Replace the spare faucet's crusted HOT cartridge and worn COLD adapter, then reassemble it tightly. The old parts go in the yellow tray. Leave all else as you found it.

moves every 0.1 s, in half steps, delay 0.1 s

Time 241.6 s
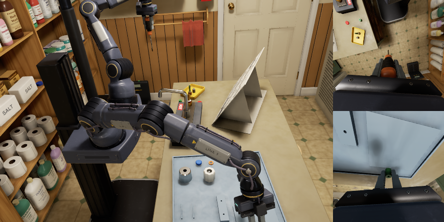C535 R552706377512592462596500529017e477618426 L466625642500600499410500543029e394586617

R459460602505476503500
R458462603505474503500
R460464604505474503500
R460466604505474503500
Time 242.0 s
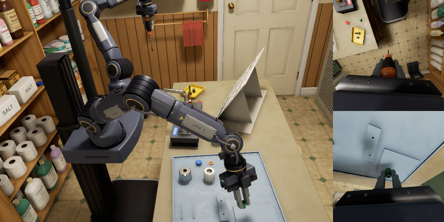C535 R544698397517593467589500546017e468600431 L466625642500600499410500543029e394586617

R460468604503474502500
R460470604503472502500
R459470602502472501500
R460470604502474501500
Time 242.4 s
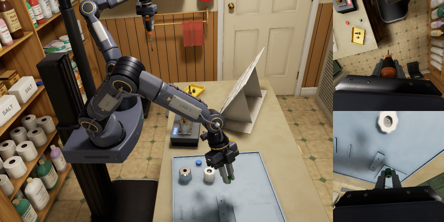C535 R536692419521594472579500562017e459589437 L466625642500600499410501543029e394586617

R460472604502474501500e461464518
R459474602502474501500
R458474603503472499500
R460474604501472498500
